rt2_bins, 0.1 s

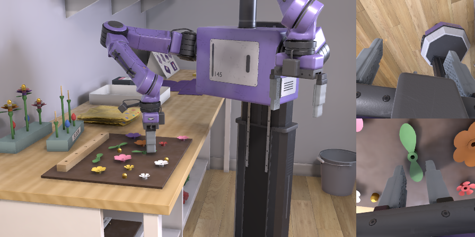R 409 -121 31, 0 0 -100, -66 -76 0, 31. L 455 402 254, 0 0 -100, 0 -100 0, 94. Base. Camera 1353 845 484, -72 -64 -26, -67 74 0

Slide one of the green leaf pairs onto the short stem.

0 128 128 128 128 128 128 172 128 128 128 128 128 128 0 128 128 128
